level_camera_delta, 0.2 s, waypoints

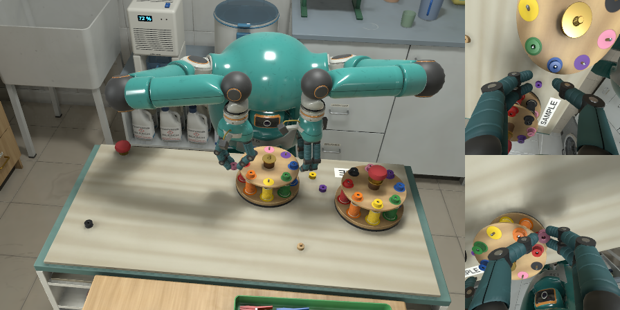R 13 801 892, 0 100 -1, -94 0 35, 10, tips 0 -14 145, 12 13 146, -12 13 146. L 197 797 901, -1 100 0, -18 0 98, 30, tips 0 24 145, 12 -23 147, -12 -24 147. Base. Camera 920, 1 65 76, 100 -1 0

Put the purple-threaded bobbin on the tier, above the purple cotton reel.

R530488529500500500490t500508497i500494498m500495498 L538533504500517500501t500500500i500500500m500501500 B500500500
